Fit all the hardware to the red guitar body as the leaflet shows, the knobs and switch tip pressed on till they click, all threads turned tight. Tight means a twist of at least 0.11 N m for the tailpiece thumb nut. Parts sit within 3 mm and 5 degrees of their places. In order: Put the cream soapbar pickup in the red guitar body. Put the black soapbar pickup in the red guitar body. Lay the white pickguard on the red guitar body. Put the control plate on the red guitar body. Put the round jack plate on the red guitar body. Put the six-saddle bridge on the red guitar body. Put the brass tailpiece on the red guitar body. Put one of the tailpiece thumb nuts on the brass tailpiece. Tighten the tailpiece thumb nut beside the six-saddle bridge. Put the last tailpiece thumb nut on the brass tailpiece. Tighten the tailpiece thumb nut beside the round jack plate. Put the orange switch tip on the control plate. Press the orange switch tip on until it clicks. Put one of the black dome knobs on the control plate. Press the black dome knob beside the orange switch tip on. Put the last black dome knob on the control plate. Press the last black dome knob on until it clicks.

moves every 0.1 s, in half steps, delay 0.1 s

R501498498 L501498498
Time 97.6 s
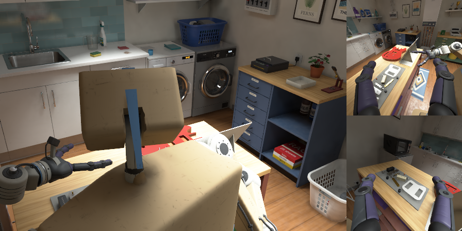C527 R496671489410516540537481591126t500426646i500574647e565672409 L440622441551521583585500447126t500575646i500426647e363592348

R501492498e508490500 L501492498e494514500
R501480498e520468498 L501480498e487528500
R501464498e529446498 L501464498e486528502
R501450498e531436499 L501452498e490518503
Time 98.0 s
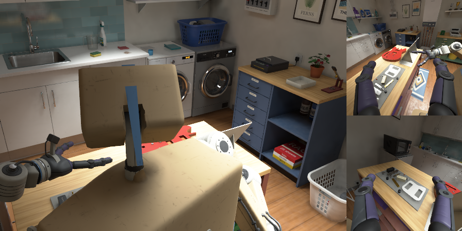C527 R496668489410517540537481591126t500426646i500574647e567669409 L441619441551521583585500447126t500575646i500426647e361595348

R501446498e529436499 L499446498e493506504
R501450498e523440499 L499450498e497500505
R501458498e515446500 L501458498e498498507
R501458498e515446500 L503460497e500498508
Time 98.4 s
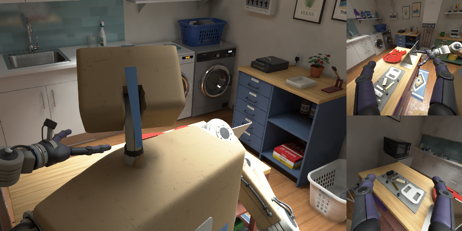C527 R497657489410517540536481591126t500426646i500574647e574652409 L440608441551521583585500447126t500575646i500426647e360596349

R501460498e516444499 L503460497e501502510
R501470498e512448498 L501470498e503514510
Re511466501 Le504524507
hold
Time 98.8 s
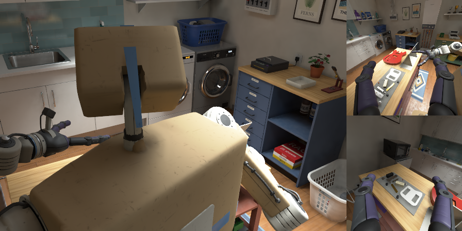C527 R497651489410516540537481591126t500426646i500574647e576643409 L441602441552521583585500447126t500575646i500426647e360597350

hold
hold
L501496496
hold
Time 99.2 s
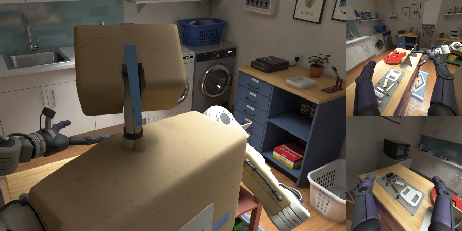C527 R497651489410516540537481591126t500426646i500574647e577642409 L440602441551521583585500447126t500575646i500426647e360599351

B499498500
B498495500
B497492500
B495488501
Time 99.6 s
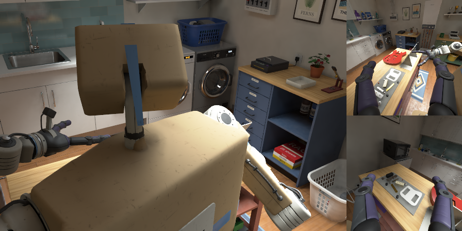C527 R498651490410516540537481591126t500426646i500574647e578642409 L441602442551521583585500447126t500575646i500426647e361599351

B494485501
B493482501
R502498499 B491479501
B490476501
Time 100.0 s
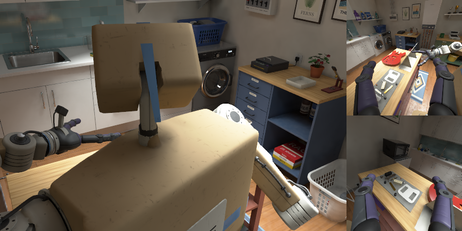C527 R504651493410516539536481591126t500426646i500574647e584642412 L448602445551521583585500448126t500575646i500426647e367599354

B489472501
B487469501
B486467501
B486464501
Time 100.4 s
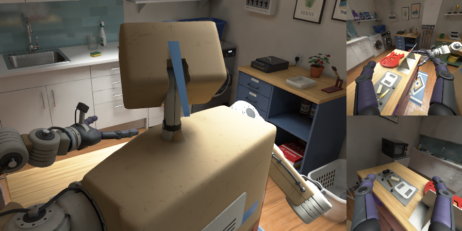C527 R518651499409516539536481591126t500426646i500574647e599642419 L462602451551521583585500448126t500575646i500426647e383599360

B485462501
B483460501
B482457502
B482455502
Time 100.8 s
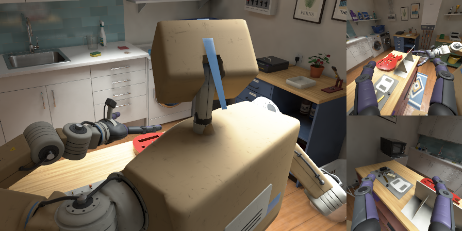C527 R532651506409516539536481591126t500426646i500574647e612642425 L477602457551521584586500448126t500575646i500426647e395599365

B481453502
B480452502
B479449502
B479447502
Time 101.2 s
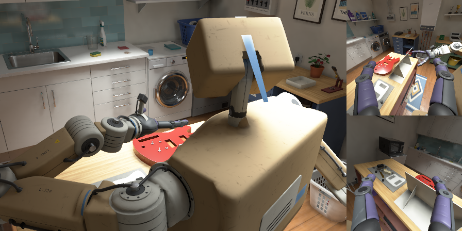C527 R554650515409516538535481592126t500426646i500574647e637642437 L498602465550521584586500449126t500575646i500426647e421599376

B479447502
B479446502
B478446502
B477446502
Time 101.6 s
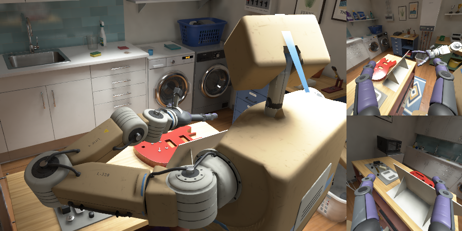C527 R574651527409516538535481592126t500426646i500574647e654642446 L519602478550522584586500449126t500575646i500426647e438599384

B477444502
B477443502
B477444502
L502498501 B477444502
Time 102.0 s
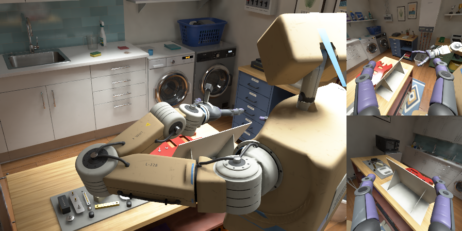C527 R597651537409516537534481592126t500426646i500574647e677642457 L542602487549521584586500450126t500575646i500426647e461599393

B477444502
B478445502
B478446502
B478447502
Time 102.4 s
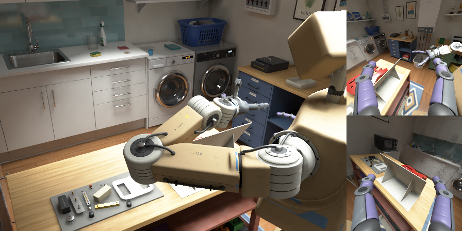C527 R619651548408516537533481592126t500426646i500574647e700642469 L565602498549521585587500450126t500575646i500426647e485599404

B479449502
B480451502
B481452502
B481453502
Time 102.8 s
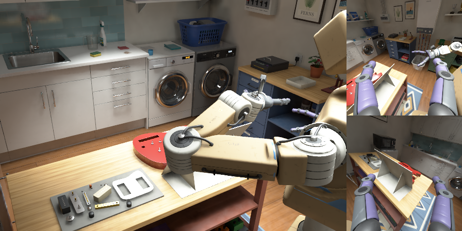C527 R640651559408516536533481593126t500426646i500574647e721642480 L586602508548521585587500451126t500575646i500426647e507599414

B481454502
B483458501
B484460501
B484462502
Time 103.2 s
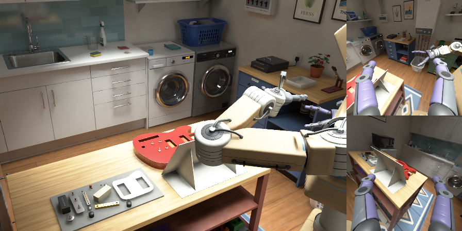C527 R658651568408516536533481593126t500426646i500574647e740642490 L604602517548521585587500451126t500575646i500426647e526599422

B486465502
B487468501
B488471501
B489474501
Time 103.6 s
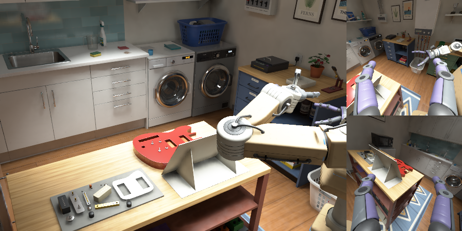C527 R672651575408516535532481593126t500426646i500574647e755642498 L618602524547521585588500452126t500575646i500426647e541599429

B490476501
B492479501
B493482500
B494486500
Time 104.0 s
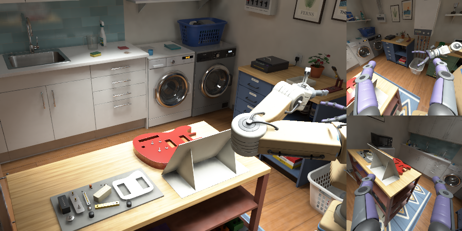C527 R681651580408516535532481593126t500426646i500574647e765642503 L628602529547521586588500452126t500575646i500426647e551599434

B496490501
B497492501
hold
hold
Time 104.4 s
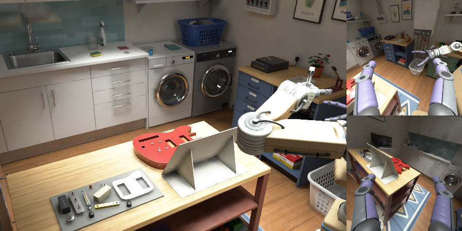C527 R685651582408516535532481593126t500426646i500574647e769642506 L631602531547521586588500452126t500575646i500426647e556599436

hold
hold
B499498503
B498493508
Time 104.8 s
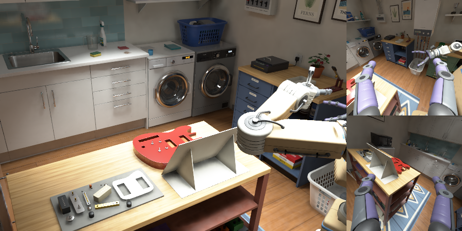C527 R685651582408516535532481593126t500426646i500574647e770642506 L631602531547521586588500452126t500575646i500426647e556599436

B497488515
B496484522
B495479528
B494473534
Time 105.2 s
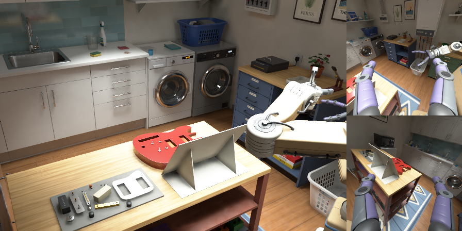C527 R683651586406516529526481595126t500426646i500574647e773642516 L633602532541521589591500458126t500575646i500426647e565599433

B493468540
B492464545
B492461550
B491456556
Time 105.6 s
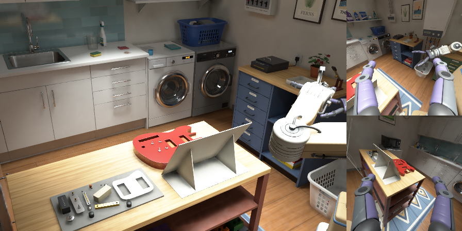C527 R681651594403516518515481597126t500426646i500574647e777642531 L637602535531521593595500468126t500575646i500426647e577599429

B490452561
B491449565
B491448567
B490445569
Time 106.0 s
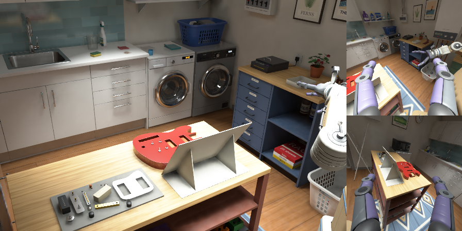C527 R676649603401516500497480598126t500426646i500574647e781642563 L644601536513520597599501486126t500575646i500426647e602599428

B489444570
B489443572
B489443573
B488442574
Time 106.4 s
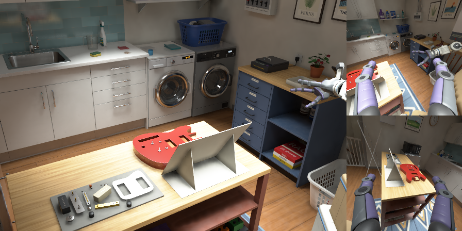C527 R665650618404516478476481595126t500426646i500574647e777643600 L648602546492521597600500508126t500575646i500426647e631599430

B488442574
B489442573
B489442573
B489445570
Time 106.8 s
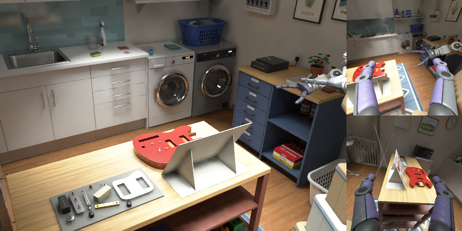C527 R652650629411516458455481587126t500426646i500574647e765643636 L652602555471521593595500530126t500575646i500426647e661599438

B490447567
B490449564
B490452561
B491457556
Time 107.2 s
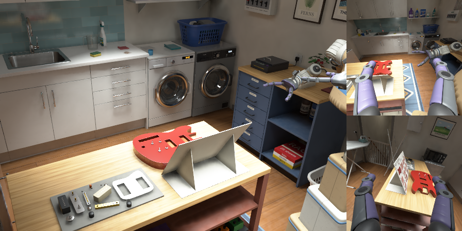C527 R639650636421516441439481577126t500426646i500574647e748643666 L653602563453521586588500548126t500575646i500426647e686599450

B492459552
B492463547
B493468541
B494473534
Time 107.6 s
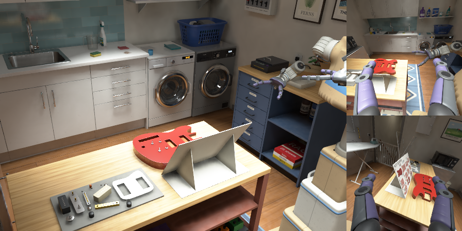C527 R628650639431516430428481567126t500426646i500574647e730643685 L653602569441521578579500561126t500575646i500426647e704599463

B495477529
B496482523
B497487517
B498493510
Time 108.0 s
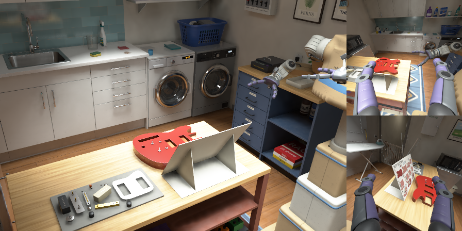C527 R622650640437516424423481561126t500426646i500574647e719643695 L652602573435521573574500567126t500575646i500426647e713599472

B499497504
B500496500
B500492499
B500486500
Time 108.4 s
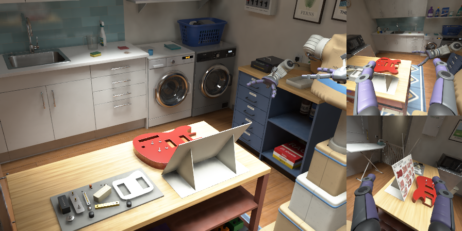C527 R621650640437516424422481560126t500426646i500574647e717643698 L652602573434521572574500568126t500575646i500426647e714599474

B500480500
B500475500
B500470500
B500465500
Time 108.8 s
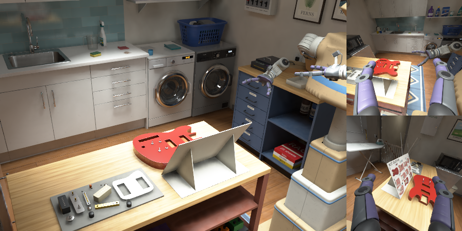C527 R616650649437516424422481560126t500426646i500574647e713643705 L647602582434521572574500568126t500575646i500426647e709599482

B499460500
B499456500
B500449500
B500446500
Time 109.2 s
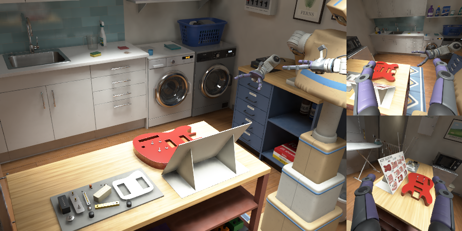C527 R607651667437516424422481560126t500426646i500574647e704643719 L639601601434522572574501568126t500575646i500426647e702599495

B500445501
B500441501
B499439501
B499436501
